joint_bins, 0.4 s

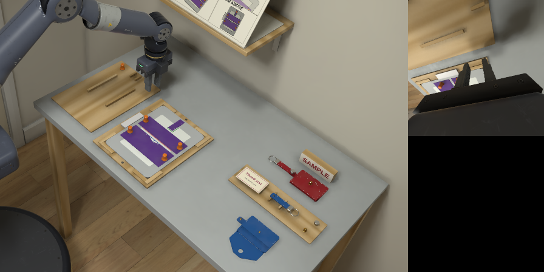R joints 13 58 57 0 65 77, 628 -136 69, -1 0 -100, 100 0 -1, 30. Torso joints 495. Base. Camera -298 -1020 1212, 56 40 -73, 67 -73 13

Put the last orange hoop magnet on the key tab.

93 129 127 128 127 162 69 128 128 128 128
